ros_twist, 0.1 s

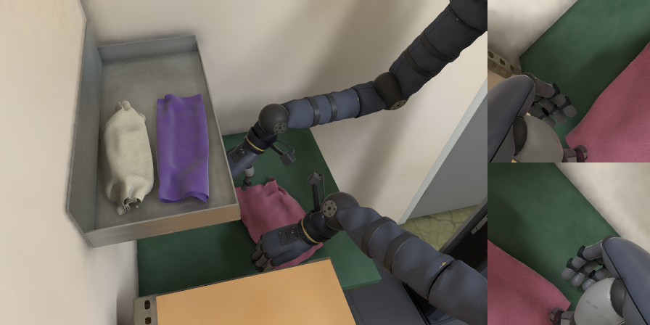R 577 -261 38, 4 1 -100, 98 18 4, 36, tips 15 22 124, 21 73 125, 4 73 125, -13 73 122, -27 75 109. L 543 -53 37, 4 0 -100, -99 15 -4, 36, tips 15 -22 124, 21 -73 125, 4 -73 125, -13 -73 122, -28 -75 109. Camera 713 286 818, -18 -62 -76, -96 28 -1

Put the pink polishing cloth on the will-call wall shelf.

right_twist: {linear: {x: 0.002, y: -0.009, z: -0.027}, angular: {x: 0.03, y: 0.00, z: -0.11}}
right_gripper: {position: 0.031}
right_thumb: {thumb_x: 0.002, thumb_y: 0.034, thumb_z: -0.001}
right_index: {index_x: 0.000, index_y: 0.000, index_z: 0.000}
right_middle: {middle_x: 0.000, middle_y: 0.000, middle_z: 0.000}
right_ring: {ring_x: 0.000, ring_y: -0.035, ring_z: 0.000}
right_little: {little_x: 0.000, little_y: -0.040, little_z: 0.000}
left_twist: {linear: {x: 0.014, y: 0.008, z: -0.030}, angular: {x: -0.09, y: -0.02, z: -0.02}}
left_gripper: {position: 0.031}
left_thumb: {thumb_x: 0.000, thumb_y: -0.035, thumb_z: -0.010}
left_index: {index_x: 0.000, index_y: 0.000, index_z: 0.000}
left_middle: {middle_x: 0.000, middle_y: 0.000, middle_z: 0.000}
left_ring: {ring_x: 0.000, ring_y: 0.000, ring_z: 0.000}
left_little: {little_x: 0.000, little_y: 0.000, little_z: 0.000}
